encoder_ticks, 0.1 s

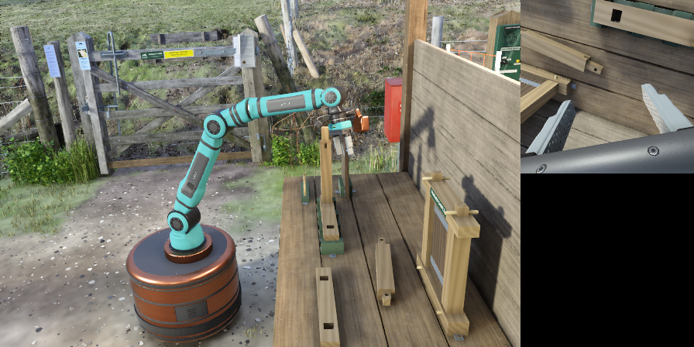R joints -7 23 57 -11 86 -45, 926 65 381, 25 -15 -96, -74 60 -29, 81. Base. Camera 1536 -1554 1011, -49 78 -38, 86 50 -8
1969,2315,2700,1928,3023,1538,81,0,0,2048

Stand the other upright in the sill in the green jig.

1987,2343,2723,1861,2934,1805,84,0,0,2048
